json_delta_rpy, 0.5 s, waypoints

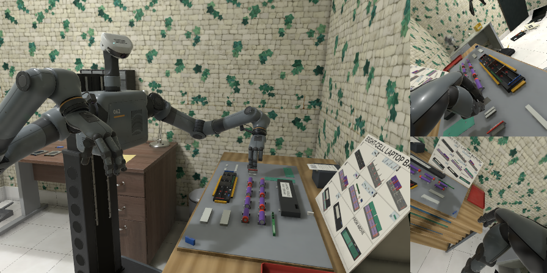R 399 -405 237, 0 -1 -100, 100 -1 0, 96, tips 17 -13 122, 29 106 123, 6 107 125, -18 107 121. L 587 278 67, 2 -9 -100, -21 97 -9, 0, tips 17 -40 123, 24 -53 124, 6 -53 124, -13 -41 62. Base. Camera 922 -881 461, -43 87 -22, 89 45 2

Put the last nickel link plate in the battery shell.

{"right": {"position": {"x": 0.2, "y": -0.3, "z": -0.2}, "thumb": {"thumb_x": -0.1, "thumb_y": 0.1, "thumb_z": 0.0}, "index": {"index_x": 0.0, "index_y": -0.1, "index_z": 0.0}, "middle": {"middle_x": 0.0, "middle_y": -0.1, "middle_z": 0.0}, "ring": {"ring_x": 0.0, "ring_y": -0.1, "ring_z": 0.0}}, "left": {"position": {"x": -19.5, "y": -110.7, "z": 24.8}, "rotation": {"roll": -0.8, "pitch": 3.5, "yaw": 0.1}, "thumb": {"thumb_x": 3.0, "thumb_y": -18.4, "thumb_z": -7.2}, "index": {"index_x": -1.0, "index_y": 10.4, "index_z": -3.9}, "middle": {"middle_x": 0.0, "middle_y": 7.9, "middle_z": -4.0}, "ring": {"ring_x": 0.0, "ring_y": -0.9, "ring_z": -1.9}}}
